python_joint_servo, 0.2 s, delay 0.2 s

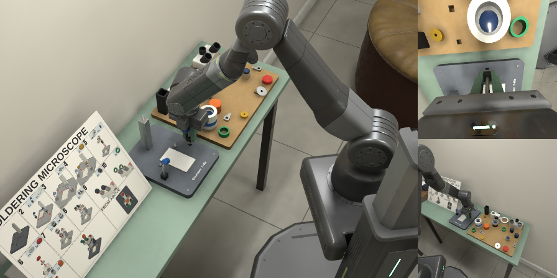R joints -67 51 87 0 41 104, 317 443 44, 0 0 -100, -59 -80 0, 17. Torso joints 417. Base. Camera -688 505 1236, 63 -8 -77, -13 -99 -1
arm.servo_j([-1.172, 0.893, 1.521, -0.004, 0.724, 1.812])
arm.gripper.move(0.017)
torso.move(0.417)
base.move(0.000, 0.000, 0.000)

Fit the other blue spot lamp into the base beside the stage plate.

arm.servo_j([-1.172, 0.901, 1.518, -0.005, 0.722, 1.815])
arm.gripper.move(0.007)
